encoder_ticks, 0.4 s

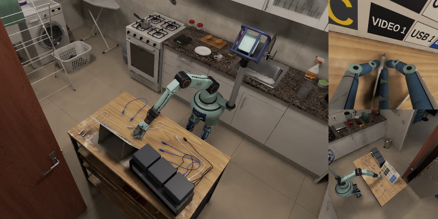R joints 20 48 89 -24 -5 115, 662 -241 16, 62 -21 -76, -32 -95 0, 13, tips 0 -17 147, 14 8 147, -7 7 144. Torso joints 291. Base. Camera 1499 601 1574, -57 -40 -72, -62 78 6
2270,2596,3066,1775,1986,3358,13,0,-17,147,14,8,147,-7,7,144,291,0,0,2048

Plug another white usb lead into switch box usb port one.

2271,2606,3061,1782,1979,3352,11,0,-17,146,6,3,147,-14,8,147,291,0,0,2048
